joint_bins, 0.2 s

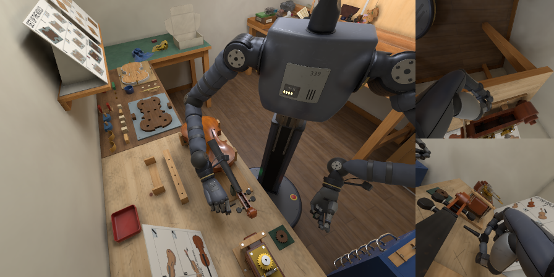R joints 2 42 -34 104 74 -24 -44, 451 -126 863, 28 34 -90, 55 71 44, 8, tips 18 31 107, 18 62 108, 6 46 63, -10 44 56, -22 42 51. L joints 39 54 -116 124 -36 -78 -66, 360 219 877, 100 -4 0, 0 0 100, 0, tips 15 -42 124, 23 -50 126, 6 -50 125, -10 -42 60, -22 -40 55. Torso joints 807. Base. Camera 735 -12 1610, -59 -34 -73, -44 90 -6

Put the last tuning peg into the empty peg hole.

122 129 130 133 127 135 129 0 128 128 128 128 128 128 128 128 128 128 128 128 128 128 128 128 128 128 128 128 128 128 0 128 128 128 128 128 128 128 128 128 128 128 128 128 128 128 128 128 128 128
